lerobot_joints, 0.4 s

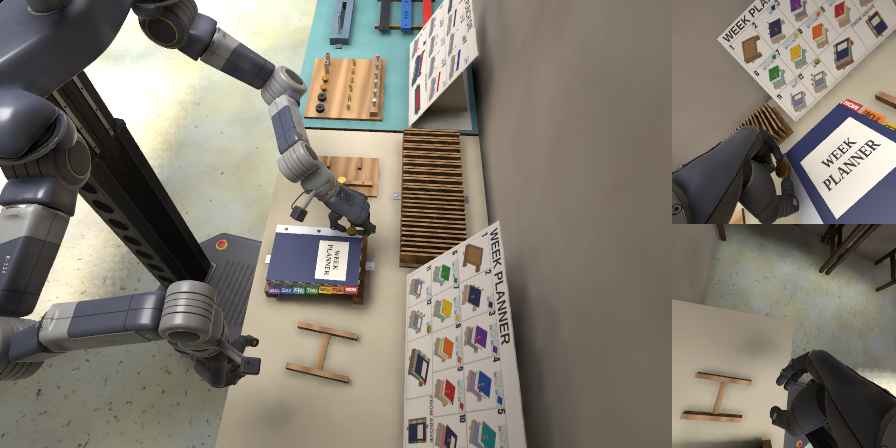R joints 73 74 -80 94 73 -102 128, 444 -365 186, 20 54 -82, -28 -77 -57, 29, tips 14 25 124, 23 68 126, 7 69 125, -10 40 66, -22 39 59. L joints 11 48 -71 81 13 -79 62, 543 -8 88, 0 -1 -100, -100 -2 0, 15, tips 17 -26 106, 17 -68 107, 7 -43 74, -10 -40 66, -21 -39 59. Torso joints 628. Base. Camera 694 -528 956, -19 52 -84, 96 28 -5
{"right_j1.pos": 73.2, "right_j2.pos": 73.9, "right_j3.pos": -80.0, "right_j4.pos": 93.8, "right_j5.pos": 72.6, "right_j6.pos": -101.9, "right_j7.pos": 127.5, "right_grip.pos": 30, "right_thumb_x.pos": 14.5, "right_thumb_y.pos": 24.6, "right_thumb_z.pos": 124.1, "right_index_x.pos": 23.4, "right_index_y.pos": 68.4, "right_index_z.pos": 125.6, "right_middle_x.pos": 6.6, "right_middle_y.pos": 68.9, "right_middle_z.pos": 125.4, "right_ring_x.pos": -9.8, "right_ring_y.pos": 40.0, "right_ring_z.pos": 66.2, "right_little_x.pos": -21.6, "right_little_y.pos": 39.1, "right_little_z.pos": 59.2, "left_j1.pos": 11.1, "left_j2.pos": 47.7, "left_j3.pos": -71.4, "left_j4.pos": 81.5, "left_j5.pos": 12.6, "left_j6.pos": -78.9, "left_j7.pos": 62.1, "left_grip.pos": 15, "left_thumb_x.pos": 17.4, "left_thumb_y.pos": -26.1, "left_thumb_z.pos": 106.2, "left_index_x.pos": 17.1, "left_index_y.pos": -68.0, "left_index_z.pos": 107.4, "left_middle_x.pos": 6.5, "left_middle_y.pos": -43.5, "left_middle_z.pos": 74.5, "left_ring_x.pos": -10.3, "left_ring_y.pos": -40.2, "left_ring_z.pos": 65.8, "left_little_x.pos": -21.2, "left_little_y.pos": -38.7, "left_little_z.pos": 59.5, "t1.pos": 627.8, "forward.pos": 0.0, "left.pos": 0.0, "turn_left.pos": 0.0}

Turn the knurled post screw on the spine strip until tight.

{"right_j1.pos": 73.2, "right_j2.pos": 73.9, "right_j3.pos": -80.0, "right_j4.pos": 93.9, "right_j5.pos": 72.6, "right_j6.pos": -101.8, "right_j7.pos": 127.5, "right_grip.pos": 30, "right_thumb_x.pos": 14.6, "right_thumb_y.pos": 24.6, "right_thumb_z.pos": 124.2, "right_index_x.pos": 23.4, "right_index_y.pos": 68.4, "right_index_z.pos": 125.6, "right_middle_x.pos": 6.6, "right_middle_y.pos": 68.9, "right_middle_z.pos": 125.4, "right_ring_x.pos": -9.9, "right_ring_y.pos": 40.0, "right_ring_z.pos": 65.6, "right_little_x.pos": -21.4, "right_little_y.pos": 39.0, "right_little_z.pos": 59.2, "left_j1.pos": -10.4, "left_j2.pos": 52.5, "left_j3.pos": -58.5, "left_j4.pos": 62.0, "left_j5.pos": 6.4, "left_j6.pos": -103.0, "left_j7.pos": 100.6, "left_grip.pos": 14, "left_thumb_x.pos": 17.3, "left_thumb_y.pos": -28.6, "left_thumb_z.pos": 106.2, "left_index_x.pos": 17.1, "left_index_y.pos": -65.5, "left_index_z.pos": 107.4, "left_middle_x.pos": 6.5, "left_middle_y.pos": -43.5, "left_middle_z.pos": 74.6, "left_ring_x.pos": -10.2, "left_ring_y.pos": -39.7, "left_ring_z.pos": 66.1, "left_little_x.pos": -20.8, "left_little_y.pos": -38.7, "left_little_z.pos": 59.4, "t1.pos": 628.2, "forward.pos": 0.0, "left.pos": 0.1, "turn_left.pos": 0.0}
